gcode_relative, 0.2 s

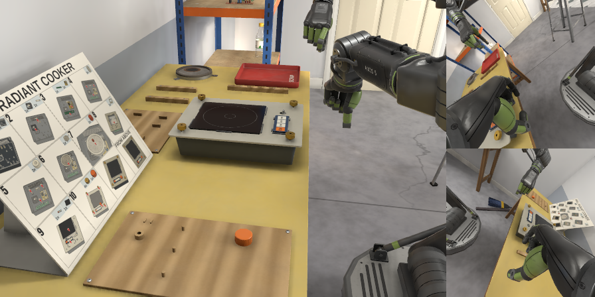R 400 -275 185, 0 -1 -100, 14 99 -1, 41, tips 15 4 125, 16 76 109, 6 44 75, -10 40 67, -22 39 60. L 344 88 112, 1 -2 -100, 2 100 -2, 22, tips 16 -21 106, 17 -72 108, 7 -43 74, -10 -40 66, -21 -39 60. Base. Camera 462 985 506, 17 -87 -47, -98 -19 0

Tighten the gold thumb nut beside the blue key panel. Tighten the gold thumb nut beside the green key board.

T1 G91 G1 X8.8 Y22.9 Z-11.5 A0.0 B0.1 C10.8 S34.8
T1 M100 (thumb) 0.7 8.1 -10.2
T2 G91 G1 X24.5 Y1.4 Z-2.0 A0.1 B0.3 C14.6 S21.6
